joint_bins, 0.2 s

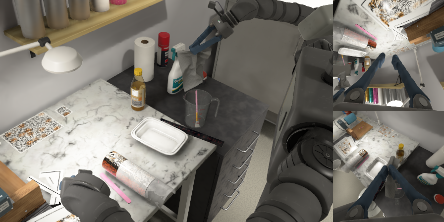R joints 133 96 -119 135 -110 67 -6, 462 -327 401, 62 37 -69, 51 -86 0, 1. L joints 103 74 -114 105 -79 42 -61, 581 319 287, 47 -53 -71, 86 45 24, 22. Camera 201 778 1047, 23 -72 -65, -93 -35 6

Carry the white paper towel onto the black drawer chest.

135 149 133 125 130 150 99 0 128 128 128 128 128 128 128 45
